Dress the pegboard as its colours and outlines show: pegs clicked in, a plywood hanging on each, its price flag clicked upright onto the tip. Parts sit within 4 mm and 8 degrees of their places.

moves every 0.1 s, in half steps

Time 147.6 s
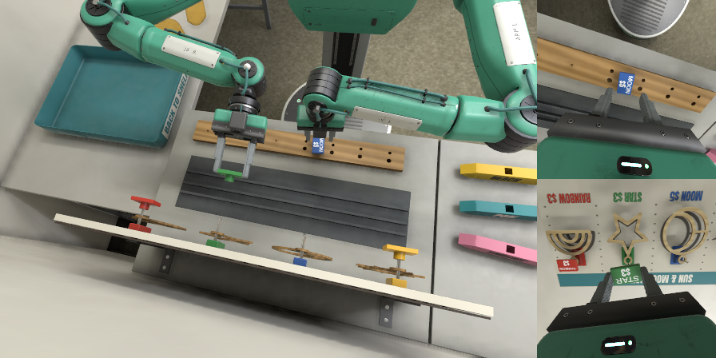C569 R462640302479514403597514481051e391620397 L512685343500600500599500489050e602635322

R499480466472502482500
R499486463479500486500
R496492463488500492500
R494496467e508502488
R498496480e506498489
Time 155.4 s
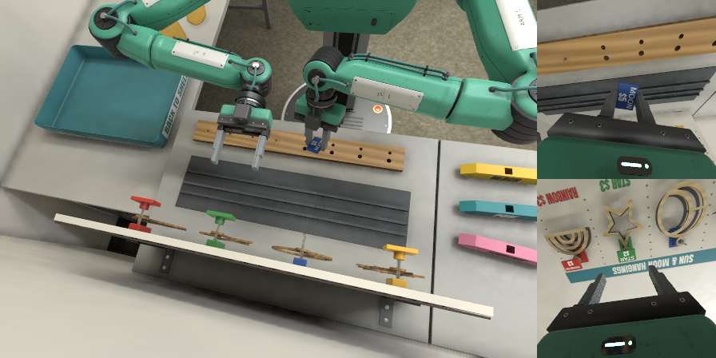C569 R464640308479500402598500479080e391626397 L509678334492592461585486450033e600623321

L497462470471526494500
L496460469471524492500
L494460470471522492500
L494460467469522490500
L496460466471522489500e495456507
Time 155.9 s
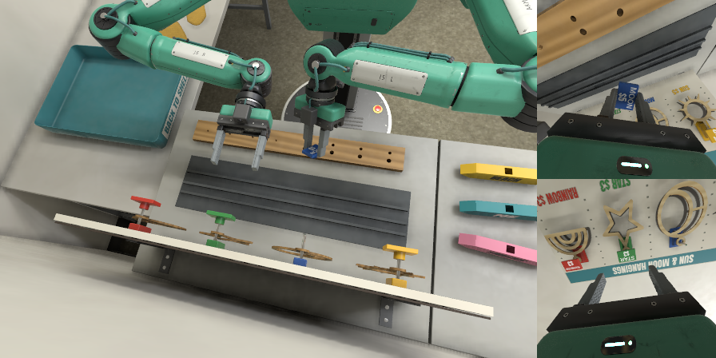C569 R464640308479500402598500479080e391626397 L507668325487579439571464439033e599612322

L494460464469522487500
L494460464469522487500
L493462466469520487500
L494462464470518484500
L493462466470516484500
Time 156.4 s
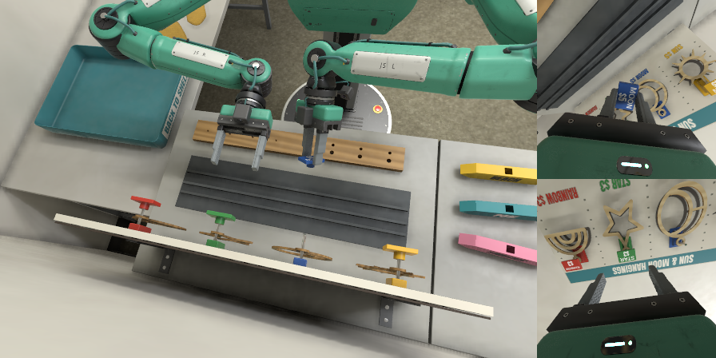C569 R464640308479500402598500479080e391626397 L505658315484561423553439441033e598602324

L493462466468516483500
L494464464468516483500e490462512
L494464464468514483500
L496466466468512480500
L494468467468512480500
